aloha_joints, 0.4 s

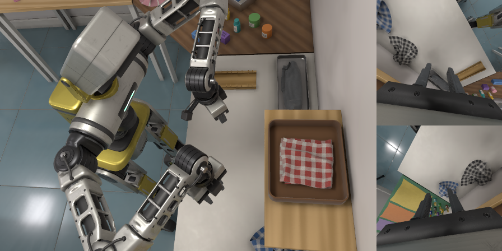R joints 99 44 -84 114 92 -98 -88, 417 -159 302, 17 -4 -99, 37 93 3, 40. L joints 124 27 -106 120 109 -82 -44, 351 84 302, 13 10 -99, -77 64 -4, 40. Torso joints 446. Base. Camera 592 -376 1222, -30 38 -88, 92 34 -17
[2.159, 0.480, -1.855, 2.088, 1.894, -1.426, -0.760, 0.36, 1.736, 0.770, -1.459, 1.998, 1.602, -1.704, -1.534, 0.36, 0.446, 0.000, 0.000, 0.000]

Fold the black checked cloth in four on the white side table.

[2.049, 0.403, -1.987, 2.204, 1.576, -1.327, -0.780, 0.36, 1.616, 0.817, -1.594, 2.149, 1.302, -1.505, -1.658, 0.36, 0.443, 0.000, 0.000, 0.000]
